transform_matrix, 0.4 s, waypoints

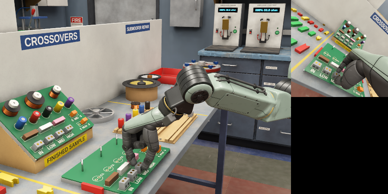R 274 556 892, 6 2 -100, 90 42 7, 6, tips 19 37 148, 22 70 150, 8 54 76, -13 51 67. Base. Camera -332 948 1279, 79 -54 -28, -56 -83 0
matrix: -0.423 0.904 0.060 0.274 0.906 0.422 0.025 0.556 -0.003 0.065 -0.998 0.892; gripper: 0.006; thumb: 0.019 0.037 0.148; index: 0.022 0.070 0.150; middle: 0.008 0.054 0.076; ring: -0.013 0.051 0.067
base: 0.000 0.000 0.000

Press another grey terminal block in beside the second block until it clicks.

matrix: -0.423 0.904 0.060 0.276 0.906 0.422 0.025 0.552 -0.003 0.065 -0.998 0.910; gripper: 0.010; thumb: 0.019 0.034 0.147; index: 0.021 0.075 0.150; middle: 0.008 0.053 0.076; ring: -0.013 0.050 0.070
